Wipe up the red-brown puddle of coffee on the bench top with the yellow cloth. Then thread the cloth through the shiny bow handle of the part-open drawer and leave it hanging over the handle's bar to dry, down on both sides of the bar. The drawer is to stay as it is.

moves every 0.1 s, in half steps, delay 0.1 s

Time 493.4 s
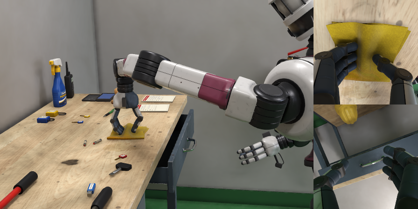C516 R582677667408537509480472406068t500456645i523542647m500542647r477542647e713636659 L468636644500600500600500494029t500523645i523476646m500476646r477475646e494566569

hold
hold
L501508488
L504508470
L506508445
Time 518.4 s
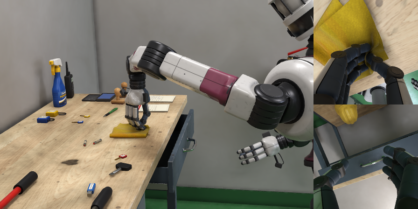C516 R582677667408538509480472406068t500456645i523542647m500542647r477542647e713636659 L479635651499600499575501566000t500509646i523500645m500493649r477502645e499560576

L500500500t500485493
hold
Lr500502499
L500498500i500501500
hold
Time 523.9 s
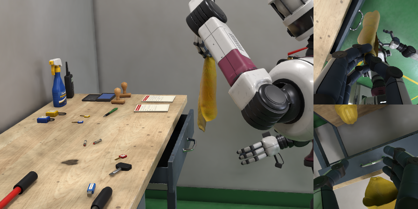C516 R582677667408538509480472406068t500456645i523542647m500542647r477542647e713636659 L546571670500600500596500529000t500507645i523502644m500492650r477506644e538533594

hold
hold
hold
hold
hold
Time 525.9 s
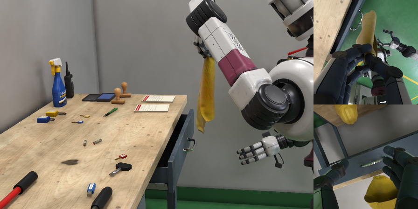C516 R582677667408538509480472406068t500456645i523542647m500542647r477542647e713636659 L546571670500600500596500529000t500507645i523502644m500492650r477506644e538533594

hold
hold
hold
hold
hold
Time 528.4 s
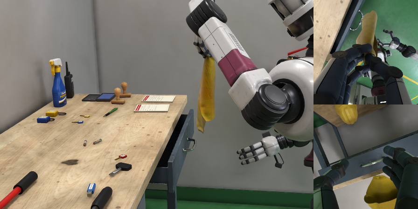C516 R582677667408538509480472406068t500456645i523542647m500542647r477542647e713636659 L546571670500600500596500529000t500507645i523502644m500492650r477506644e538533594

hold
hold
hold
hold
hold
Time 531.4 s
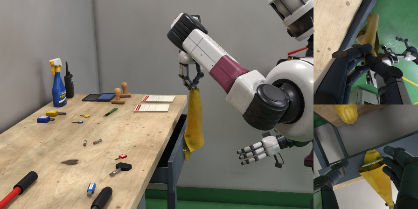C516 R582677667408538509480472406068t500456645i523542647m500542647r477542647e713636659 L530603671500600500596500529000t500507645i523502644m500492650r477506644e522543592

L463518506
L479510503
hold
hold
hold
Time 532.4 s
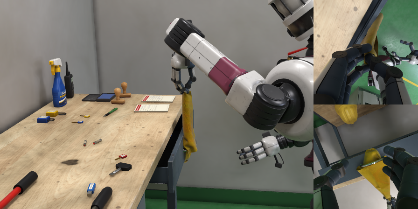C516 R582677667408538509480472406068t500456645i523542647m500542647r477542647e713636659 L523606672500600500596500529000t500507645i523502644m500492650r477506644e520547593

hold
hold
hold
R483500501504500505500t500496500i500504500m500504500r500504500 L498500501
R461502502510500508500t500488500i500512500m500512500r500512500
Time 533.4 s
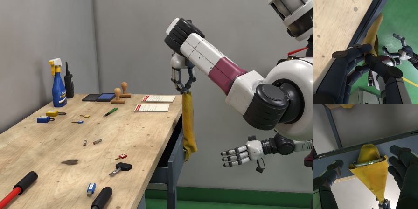C516 R563677669403523513483485402091t500445645i523554647m500554647r477554647e700651652 L523606672500600500596500529000t500507645i523502644m500492650r477506644e520547593

R416502507523502518500
R432502504517500514500
R451502502514500511500
R474502501
hold
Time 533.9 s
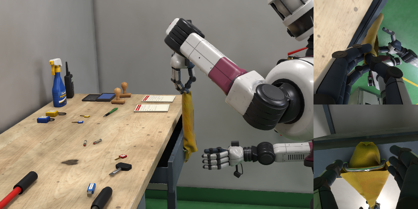C516 R545677670402507516484500401092t500445645i523554647m500554647r477554647e680661645 L523606672500600500596500529000t500507645i523502644m500492650r477506644e520547593

R498498501
hold
hold
R483502501500502504500t500507500i500495500m500495500r500495500
R463504501501504508500
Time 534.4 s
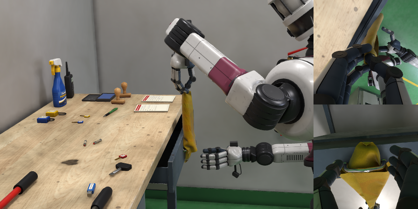C516 R544677671402507516484500401091t500445645i523554647m500554647r477554647e679662645 L523606672500600500596500529000t500507645i523502644m500492650r477506644e520547593

R451506502502504510500i500495500m500495500r500495500 L500500500
R449504503501502508500t500502500i500496500m500496500r500496500e446502496
R455502507i500497500m500497500r500497500e452494506
R464502507501502502500t500501500e462492508
R471502504t500499500 L500500500
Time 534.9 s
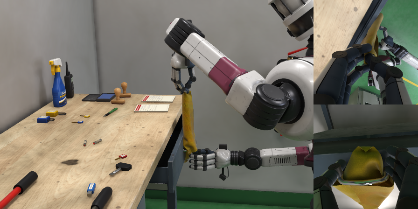C516 R532678672402500518482500402079t500450645i523547646m500547646r477547646e666663643 L523606672500600500596500529000t500507645i523502644m500492650r477506644e520546593

R477500502t500505500i500496500m500496500r500496500
R486498502t500501500i500499500m500499500r500499500
Rt500505500i500497500m500497500r500497500
Rt500499500i500501500m500501500r500501500
Rt500503500i500496500m500496500r500496500
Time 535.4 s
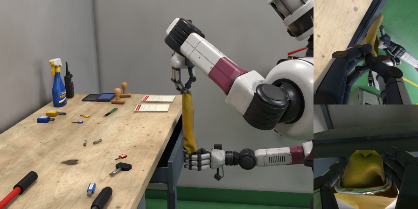C516 R528678673402500519481500402074t500453645i523545646m500545646r477545646e661662644 L523606672500600500596500529000t500507645i523502644m500492650r477506644e520547593

Rt500510500i500488500m500488500r500488500
Rt500511500i500488500m500488500r500488500
Rt500511500i500488500m500488500r500488500
Rt500511500i500495500m500495500r500495500
Rt500505500i500495500m500495500r500495500
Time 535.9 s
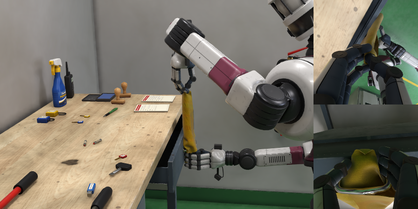C516 R528678673402500519481500402054t500462645i523533647m500533647r477533647e661662644 L523606672500600500596500529000t500507645i523502644m500492650r477506644e520547593

Rt500505500r500496500
Rt500503499r500498500
Rt500509498i500495499m500495499r500495499
Rt500513497i500493499m500493499r500493499
Rt500510498r500494499
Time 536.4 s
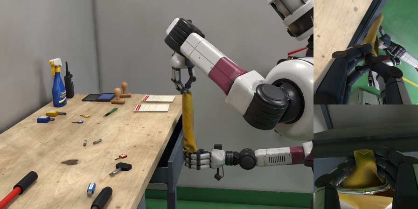C516 R528678673402500519481500402037t500472644i523527646m500527646r477527646e661662644 L523606672500600500596500529000t500507645i523502644m500492650r477506644e520547593

Rt500505499
Rt500501500i500497500m500497500r500498500
Rt500499501
Rt500498501i500499500m500499500
Rt500499501
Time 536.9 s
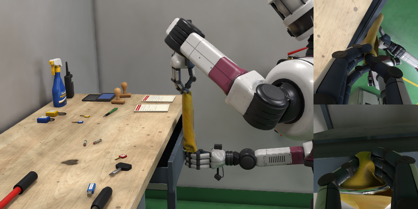C516 R528678673402500519481500402025t500478643i523521646m500521646r477522646e661662644 L523606672500600500596500529000t500507645i523502644m500492650r477506644e520547593

R502500499t500504499i500498500m500498500r500497500
Rt500509497i500495499m500495499r500494499
Rt500510497i500495499m500495499
Rt500508498i500495499m500495499r500495499
R504500500t500506499i500496499m500496499r500496499
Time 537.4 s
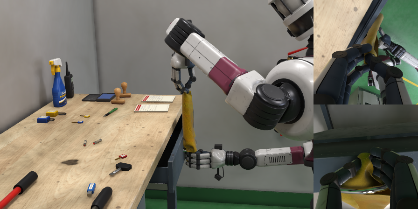C516 R528678672402500519481500402016t500484642i523518645m500518645r477517645e661662644 L523606672500600500596500529000t500507645i523502644m500492650r477506644e520547593

R506500499i500496500m500496500r500496500
Rt500504500i500496500m500496500r500496500
hold
Rt500504500i500497500m500496500r500497500
Rt500504499i500497499r500496499
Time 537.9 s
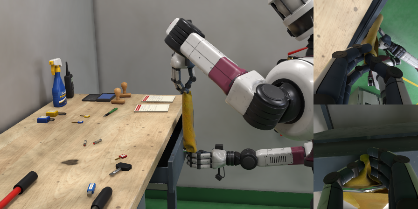C516 R529678672402500519481500402003t500491641i523512645m500512645r477512645e662662644 L523606672500600500596500529000t500507645i523502644m500492650r477506644e520547593

Ri500496499m500496499
Rt500504499m500496499r500496500
Ri500497500
Rr500498500
Rt500504499m500495499r500498500
Rt500505499i500498500m500494499
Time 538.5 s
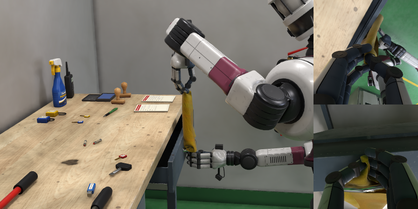C516 R529678672402500519481500402000t500493642i523507644m500511646r477507645e662662644 L523606672500600500596500529000t500507645i523502644m500492650r477506644e520547593

R500502500 L500502500
R503510501499498494500i500498500m500493498r500498499 L504516500
R507518501500496489500t500506497i500498500r500497499 L510536502
R511530504497494484500 L513554505
R512538501495494480500i500498500m500492498 L517566503e490528511
R512540503497494479500 L519570503
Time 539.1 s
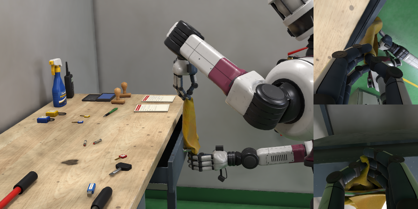C516 R530682673402507516484501401000t500493642i523505644m500511646r477505644e664661647 L525613673500600500596500529000t500507645i523502644m500492650r477506644e520548594

R514540502499494478500 L516570502
R513538505498494477500t500507497r500499500 L518566501
R512540503496492477500e501480530 L517564499
R512540501497492479500e496478530 L513554499
R512540501499492478500i500499500m500491497e496476530 L511544500
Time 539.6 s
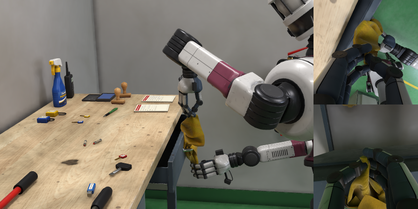C516 R534694673405528510490500400000t500494642i523504644m500511647r477504644e665656654 L530632673500600500596500529000t500507645i523502644m500492650r477506644e519555596

R510532502498494481500r500499500e493476527 L506524499
R508526503497496484500
R505516502r500499500
hold
hold
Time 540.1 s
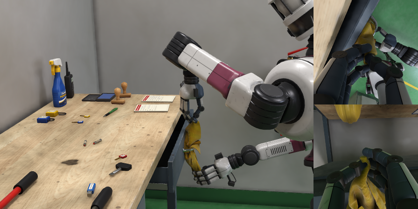C516 R536701673409540505494500400000t500494642i523503645m500511647r477503644e664651659 L531637673500600500596500529000t500507645i523502644m500492650r477506644e518557597

hold
hold
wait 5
Rt500503498i500502500m500493497r500502500
Rt500495501i500509501m500500498r500509501
Rt500487502i500514502m500506499r500514502
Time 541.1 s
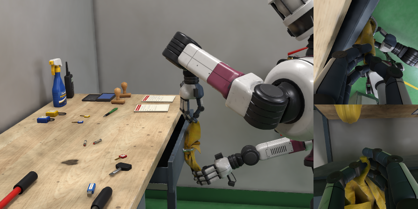C516 R536701674409540505494500400000t500494642i523503645m500511647r477503644e664651659 L531637673500600500596500529000t500507645i523502644m500492650r477506644e518557597

Rt500486503i500513502m500508500r500513502
hold
hold
Rt500498500m500501500
R503500501t500497500i500503500m500502500r500503500 L503500501
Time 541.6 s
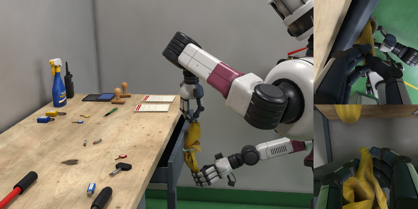C516 R536701674409540505494500400020t500480645i523518647m500518647r477518646e664651659 L531637673500600500596500529000t500507645i523502644m500492650r477506644e518557597

R515500500t500490500i500511500m500510500r500511500 L519502498501504502500
R532502499t500484500i500516500m500516500r500516500 L543504494502508504500
R553502500499498498500 L569510489503512507500e518482505
R570498506497498499500t500498500i500501500m500501500r500501500 L586516486507514510500e524480509
R580486517494494501500t500495500i500504500m500504500r500505500 L589532484507516510500
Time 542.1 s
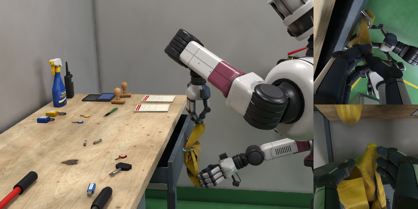C516 R543702673409541505494500400046t500468645i523531647m500531647r477531647e670651660 L539638672497600502597502524000t500507645i523502644m500492650r477506644e521555598

R581474525492492501500t500489500i500510500m500510500r500510500 L586546486505518511500
R578464537489490500500t500489500 L572560490505520511500
R578460542487490499500e512348595 L561572490505520511500
R580454552484490498500e505348575 L545582493505520511500
R583454548484488498500e503366551 L531590495506520513500e535536535
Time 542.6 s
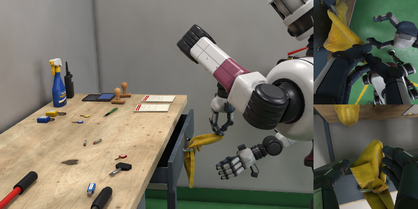C516 R561695679408540497500493400064t500459645i523540647m500540647r477540647e682626678 L558649668488599508599511510000t500507645i523502644m500491650r477506644e531553604

R581450549484486498500e507382534 L514590498506518513500e532542532
R580452547484486498500 L500590500503518512500e527546530
R577454549486486498500 L488580503503516512500e520544524
R573456546487488499500 L480570505504514509500
R561460538489490500500 L472558506504514509500
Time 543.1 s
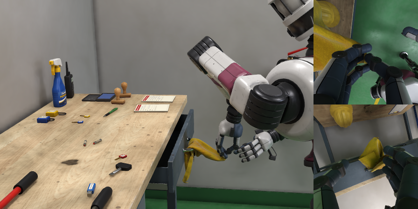C516 R585682692410539481511478403068t500457645i523542647m500542647r477542647e686599686 L563675668478597514597523492000t500507645i523502644m500491650r477506644e540565613

R548470529491492500500 L468552506502514510500
R528482518493494499500 L470544507501510508500
R510492508 L472534506501508506500
L482520504502506504500
hold
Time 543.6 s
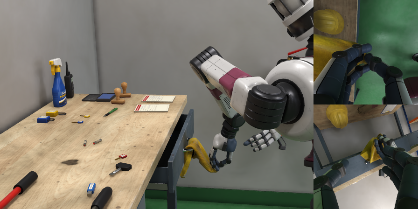C516 R596676698411538473516471406068t500457645i523542647m500542647r477542647e688591687 L555688670473594519594530482000t500507645i523502644m500491650r477506644e541573615

hold
hold
hold
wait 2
Lt500492495i500496501m500510495r500495501
Lt500504498i500487502m500500496r500485502
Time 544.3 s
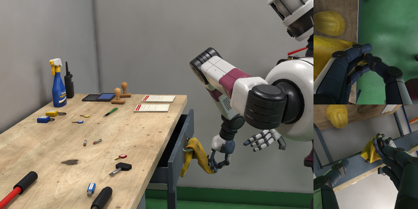C516 R596676698411538473516471406068t500457645i523542647m500542647r477542647e688591687 L554689670473594520593531482000t500507645i523502644m500491650r477506644e541573615

Lt500512500i500483502m500491498r500482502
Lt500514501i500483502m500490498r500484502
Lt500512501i500489501m500491499r500486502
Lt500506500m500496499
Lm500499500
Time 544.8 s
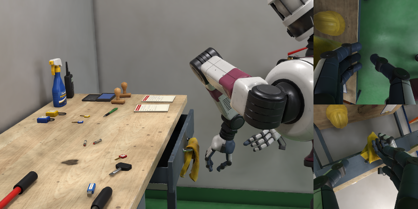C516 R596676698411538473516471406068t500457645i523542647m500542647r477542647e688591687 L554689670473594520593531482020t500519645i523483647m500482647r477485647e541573615

Lt500503500i500497500m500498500r500496500
L507486497t500511500i500489500m500489500r500489500
L518470492t500503500i500497500m500497500r500497500
L532448488t500509500i500491500m500491500r500491500e505458491
L543432483t500513500i500487500m500487500r500487500e508448490
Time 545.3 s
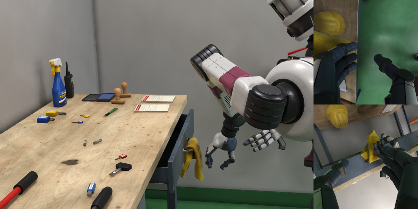C516 R596676698411538473516471406068t500457645i523542647m500542647r477542647e688591687 L556686669473594520593531481033t500526645i523475647m500475647r477476647e542570615

L551424481t500513500e517440488
L556426479e524442489
L551436481e519452489
L540452486
L521474493
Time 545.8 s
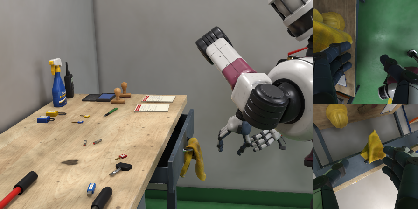C516 R596676698411538473516471406068t500457645i523542647m500542647r477542647e688591687 L570666664473594520593531482058t500538645i523463647m500463647r477463647e546556612

hold
L500500500
hold
hold
hold
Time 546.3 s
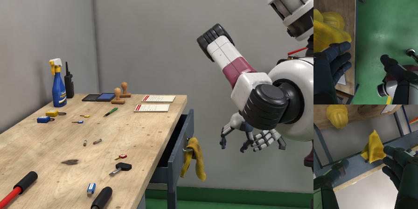C516 R596676698411538473516471406068t500457645i523542647m500542647r477542647e688591687 L571664663473594520593531482059t500539645i523463647m500463646r477463647e547554611

L500500500
hold
hold
hold
hold
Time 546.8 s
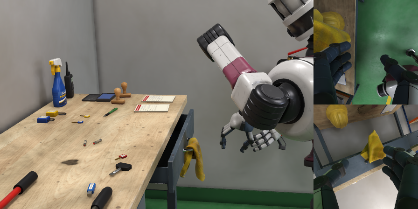C516 R596676698411538473516471406068t500457645i523542647m500542647r477542647e688591687 L571664663473594520593531482059t500539645i523463647m500463646r477463647e547554611

hold
hold
hold
hold
hold
